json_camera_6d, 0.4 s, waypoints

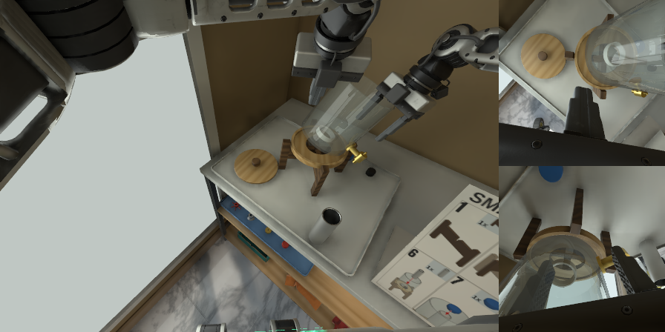R 323 -107 540, -39 60 70, 36 80 -48, 71. L 135 -142 421, 6 35 93, 98 15 -12, 0. Base. Head -3 52. Camera 1332, 0 -62 -78
{"right": {"position": [0.323, -0.107, 0.540], "rotation": [0.847, -0.066, 0.527, 0.362, 0.799, -0.481], "gripper": 0.071}, "left": {"position": [0.135, -0.142, 0.421], "rotation": [0.184, -0.923, 0.338, 0.981, 0.152, -0.117], "gripper": 0.000}, "base": [0.000, 0.000, 0.000], "head": [-0.051, 0.899]}

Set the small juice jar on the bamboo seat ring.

{"right": {"position": [0.313, -0.106, 0.537], "rotation": [0.882, -0.131, 0.453, 0.381, 0.765, -0.519], "gripper": 0.070}, "left": {"position": [0.136, -0.142, 0.421], "rotation": [0.184, -0.923, 0.338, 0.981, 0.153, -0.116], "gripper": 0.000}, "base": [0.000, 0.000, 0.000], "head": [-0.050, 0.896]}
